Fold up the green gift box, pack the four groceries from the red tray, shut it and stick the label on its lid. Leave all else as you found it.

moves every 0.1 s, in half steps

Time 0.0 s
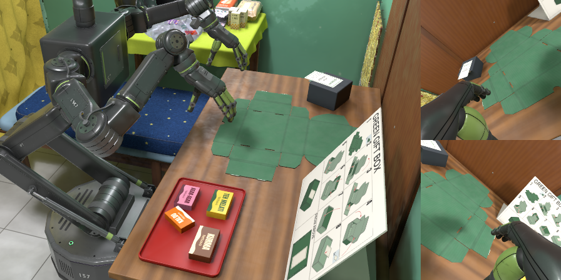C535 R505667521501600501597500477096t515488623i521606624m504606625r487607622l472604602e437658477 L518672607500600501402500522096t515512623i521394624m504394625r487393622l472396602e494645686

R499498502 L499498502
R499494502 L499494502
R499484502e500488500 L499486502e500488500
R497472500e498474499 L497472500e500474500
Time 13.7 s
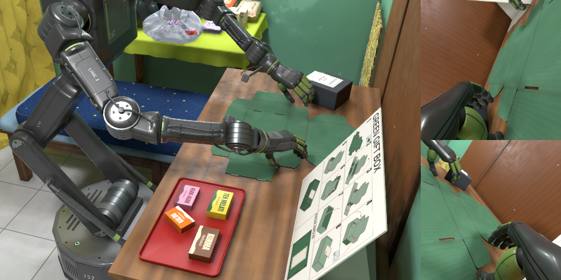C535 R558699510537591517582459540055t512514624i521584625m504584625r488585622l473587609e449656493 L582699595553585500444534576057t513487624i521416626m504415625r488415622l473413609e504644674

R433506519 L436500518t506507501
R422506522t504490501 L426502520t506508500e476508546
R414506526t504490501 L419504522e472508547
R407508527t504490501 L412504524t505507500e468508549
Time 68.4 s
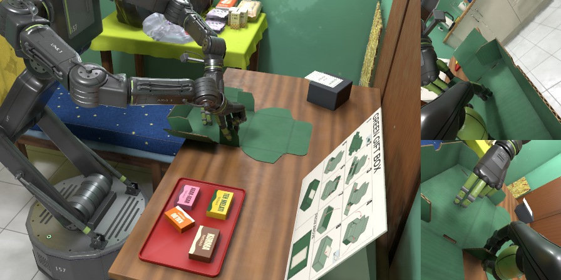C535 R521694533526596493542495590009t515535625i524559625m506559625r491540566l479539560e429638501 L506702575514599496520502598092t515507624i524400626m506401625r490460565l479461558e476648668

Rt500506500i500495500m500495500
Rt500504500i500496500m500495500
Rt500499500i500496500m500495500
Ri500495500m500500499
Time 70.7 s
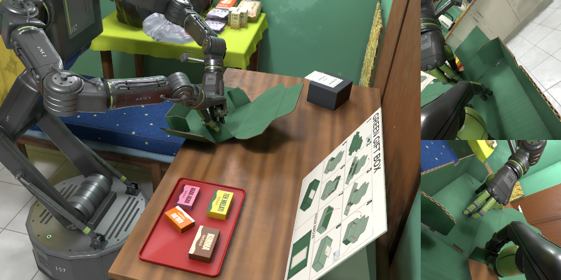C535 R510691537540591490543491590000t511542624i523552624m506554624r490542556l478541551e415638489 L506702575514599496521501598093t515508624i526399625m506401625r490460565l479461558e476648668

R452542519500500497500t511539477r499501499e472506483
R454554516500500497500
R460560513498500499500t511539477m499481490
R475554507
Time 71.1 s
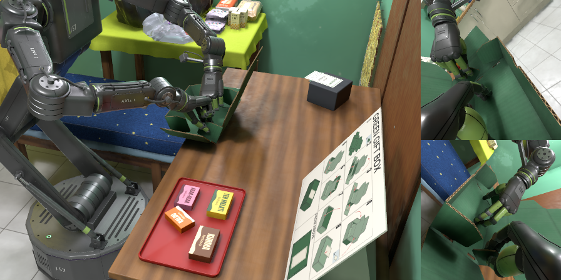C535 R501695540547587489542488590000t508542623i523552624m506554623r490543556l478541551e409639486 L506702575515599496520501598093t513507624i524398625m506401625r490460565l479461558e476648668

R493540502500498506500
hold
R503528497499500507500
hold
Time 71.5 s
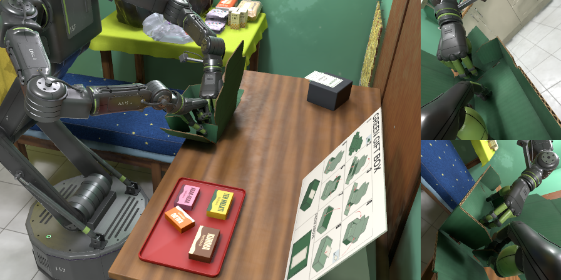C535 R500696541548587490542488590000t508542623i523552624m505554624r489543556l478541551e408639486 L506702575515599496520501598093t513507624i524398625m506401625r490460565l479461558e476648668

hold
R498528499499502507500
R493526502499506507500
R489526504499506507500
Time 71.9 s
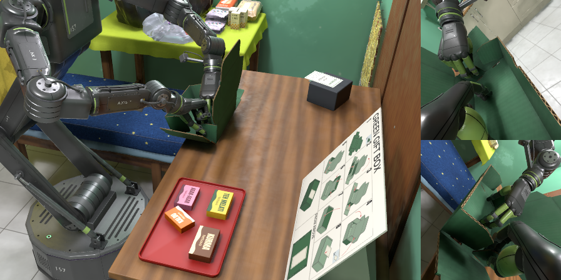C535 R499697541548587488543488590000t508542623i523552624m505554624r489543556l478541551e407640485 L506702575514599496520501598093t514507624i525398625m506401625r490460565l479461558e476648668

R489524504500506506500
R490520502
hold
R493520502501500508500
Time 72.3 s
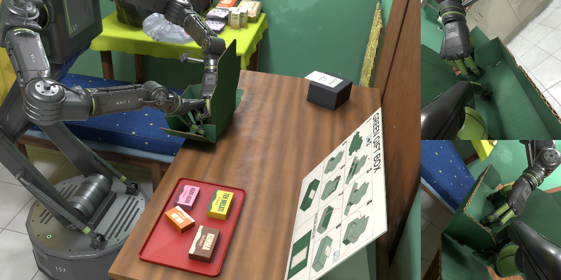C535 R498697541548587487546488588000t507543623i523552624m505554624r489543556l478541551e406641485 L506702575514599496520501598093t514507624i525398625m507401625r490460565l479461558e476648668

hold
hold
L504498511502500501500
L501452511499500504500t501499501i499501500m500498500l500500501
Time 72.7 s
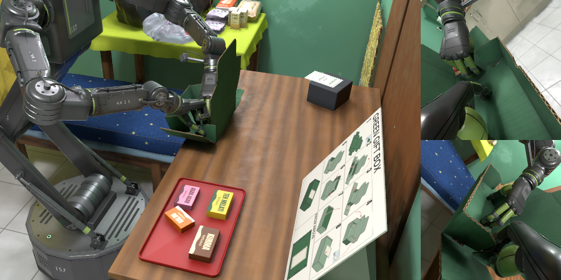C535 R498697541547587487546488588000t507543623i523551624m505554624r489543556l478541551e406641485 L506702576514599497521500598092t514506624i524398625m506400625r490460565l479461558e476648669

L498410511488500508500t501504500i499498500m500496501r500500501
L492394522479500511500t500506499i500494499m500493500l500500501e502470547
R496520502499498507500 L490412539476500516500t500505499r500500501
R502518501499494507500t515538477m500480488 L495436551473500519500
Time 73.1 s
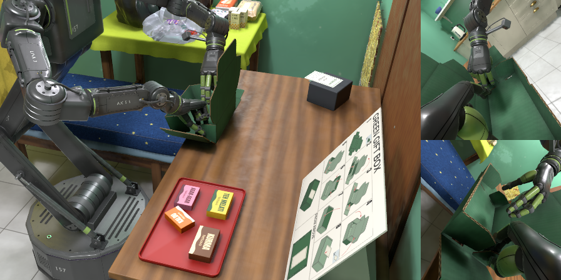C535 R499697541547587488546488588000t507542623i523551624m505554624r489543556l478541551e406640485 L504683580505599484520515597096t515511623i524395625m506395625r490460566l478461559e476642678

R506518500499494504500 L500466564470502522500
R507518498499494504500 L506486572469502523500
R510518498499494504500 L508498576470502522500
R511518496499494504500 L507502570473502522500
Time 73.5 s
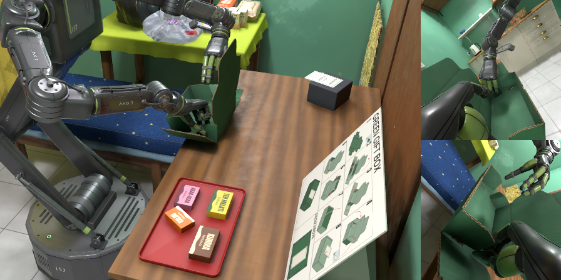C535 R500697541547587489542488590000t508542623i523552624m505554624r489543556l478541551e408639485 L504677594489592462517539590096t515512623i524395625m506394625r490460566l478461559e469648691

L504502544482500514500
L501500514
hold
hold
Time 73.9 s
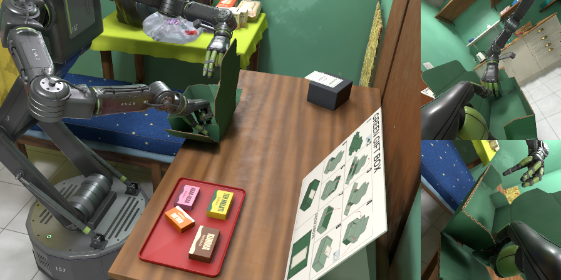C535 R501697541548587490541488591000t508542623i523552624m505554624r489543556l478541551e408639486 L505677600484588455515547587096t515512623i524396625m506394625r490460566l478461559e466650694

hold
hold
L500502500
L501504498
L501502498
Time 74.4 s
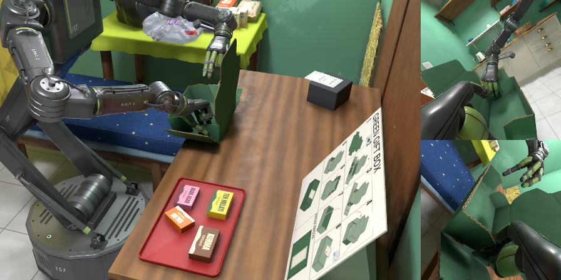C535 R501697541548587490541488591000t508542623i523552624m505554624r489543556l478541551e408639486 L505678600484588455515547587096t515512623i524396625m506394625r490460566l478461559e466650694

hold
hold
Lt505497501i500496499
Lt534476501i501486494m500492499r500501507l500500501
Lt557446489i501476487m499480496r498493532l500500516
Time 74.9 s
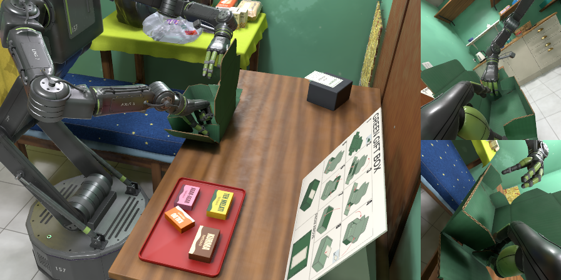C535 R501697541548587490541488591000t508542623i523552624m505554624r489543556l478541551e408639486 L505678600484588455515547587096t525507625i524391623m506392625r490460567l478461559e466650694

Lt553419469i502471480m498462484r494453553l493478541
Lt516411454i502474478m498464480r491408533l483435537
Lt487435462i501485486m499479486r493409503l479423512
Li501492492m500491491r499444482l486441488
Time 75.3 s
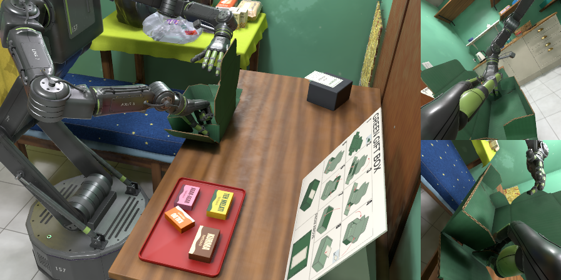C535 R501697541548587490541488591000t508542623i523552624m505554624r489543556l478541551e408639486 L505678600484588455515547587040t573411582i526360601m505351607r482379615l463405603e466650694

Li500496495m500495495l496474483
Lt493495498i500496495r501492492l501491491
L494522500497496503500t495496498i500498497r500494495l501496495
L487560499491490511500t496498499i501500500e476530509
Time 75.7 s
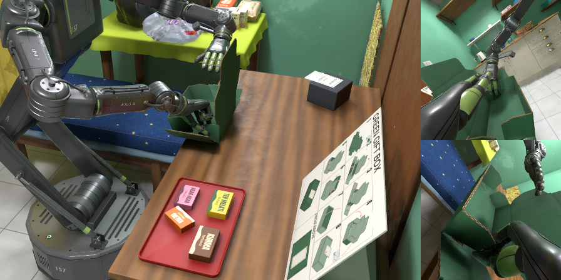C535 R501697541548587490541488591000t508542623i523552624m505554624r489543556l478541551e408639486 L504681599483587453512549586031t557397575i527356596m505346602r482357599l460378585e465651694

L483584501487486515500t498499500i500501501r500497498
L483586501485484514500t499500500
L487574499489488509500
L493558499495494506500t500500499r500499498
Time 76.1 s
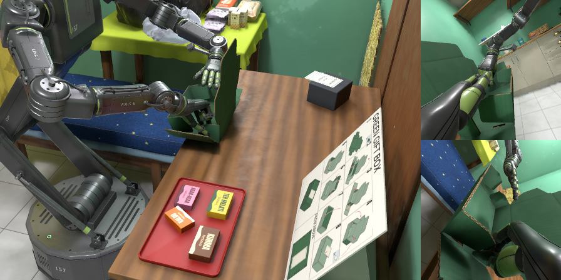C535 R501697541548587490541488591000t508542623i523552624m505554624r489543556l478541551e408639486 L501697599480581444500557582030t555396575i527356597m505346602r482355598l460378585e458662694

L501544496
L508534494500498500500
L514528491r500499498
L518526489
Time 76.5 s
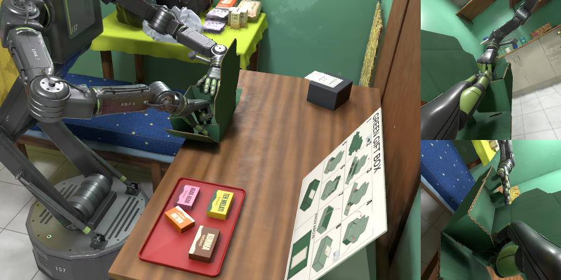C535 R501697541548587490541488591000t508542623i523552624m505554624r489543556l478541551e408639486 L503704598480579442497558581029t555395572i527356597m505346602r482357600l460378585e457665690

L515530489t500501502
L508534491l500501501
L501534496t501502503r500497497l499501501
Lt501502504r500498497l498503504
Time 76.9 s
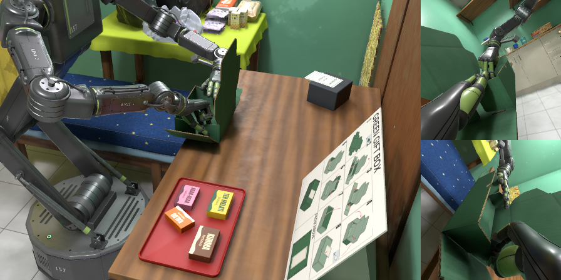C535 R501697541548587490540488591000t508542623i523552624m505554624r489543556l478541551e409639486 L505706595481579441498559580027t551393571i527356597m505346602r483356599l463376582e459667685

Lt503503504r499498497l497504505
L496528502l497504505
Lt506505505l496504505
R498514499t508521491i498492496m500489495 Ll495502503
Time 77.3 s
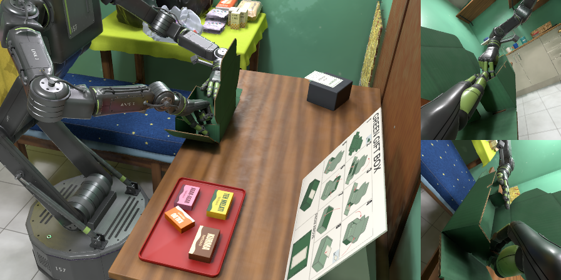C535 R501697541548587490541488591000t508542623i523552624m505554624r489543556l478541551e409639486 L506706595482579441499560580027t551394573i527356597m505346602r482355597l463375582e459667685

R498508499t499500500i500499500m500499500 Lt507505505
R500502500t500498500i500502500m500502500 Lt507506505l495505506
R500496500t500496500i500504500m499504500 Lt508506504l494506506
R496474499505500510500t501499500i500503500m500502500 Lt509506504l494506507
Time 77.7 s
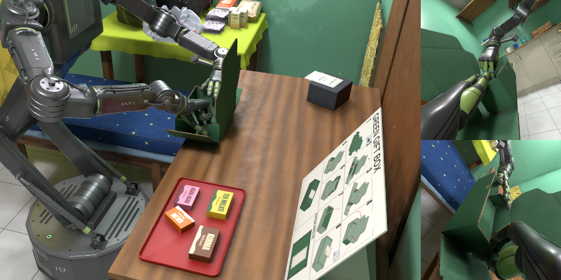C535 R501697541546588490541489591001t506539623i523553624m505557624r489543556l478541551e409639486 L506705595483579441499560580029t552395575i527356597m505346602r482355597l461373581e459667685

R487438497514498520500t501497500i500504500m500503500 Ll494506507
R480416496522496527500t503487501i500513501m500512501r500499504l500500502 Lt508505503l495506507
R475410492526496525500t505479501i500520501m500521501l500499503
R475414483530496521500t506482501i500518501m501516501r500498507l501498506e478474483 Ll496506506
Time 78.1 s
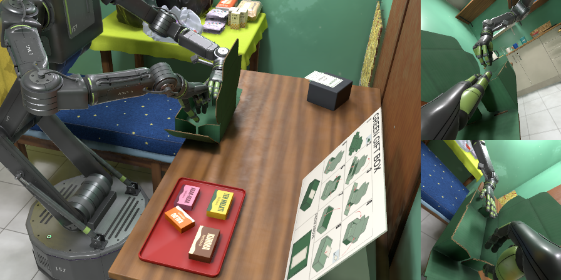C535 R495679540530595507541481589033t511524624i524570625m505573625r490542559l478541553e407633483 L506705595483579441500560580030t557397575i527356597m505346602r482355597l459374582e459667685

R473420473532498518500
R472438459531498514500t503496500r500501503l500500503 Ll496506506
R471468440527498508500r500500502l500500502 Lt505504503l497508507
R471492418523500504500r500500502 Ll498508508
